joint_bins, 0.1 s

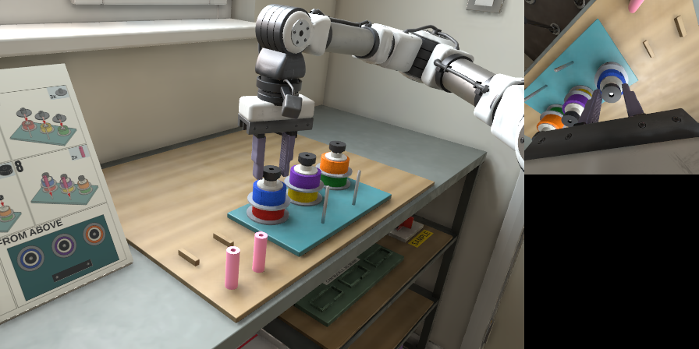R joints 40 95 -78 122 101 -97 -73, 612 148 106, 0 0 -100, 40 92 0, 37. Torso joints 553. Base. Camera 185 676 404, 59 -70 -41, -74 -67 7

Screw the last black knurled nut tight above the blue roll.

128 127 129 128 128 127 86 86 128 128 128 128
